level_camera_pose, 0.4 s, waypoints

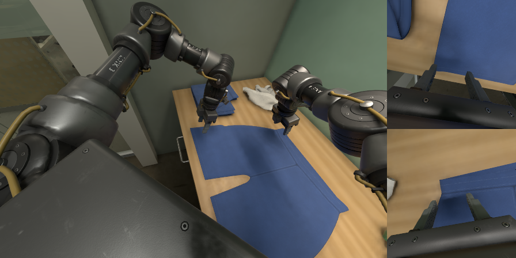R 421 524 428, 33 94 8, 24 0 -97, 63. L 44 522 437, -18 98 -5, 24 0 -97, 62. Base. Head 32 52. Camera 1446, 0 78 62, 100 0 0
R605631357533594508524500403063 L511631359482598495524500403062 B500500500 E500500

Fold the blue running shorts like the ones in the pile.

R606638357533594508524500403060 L516640361482598496524500403062
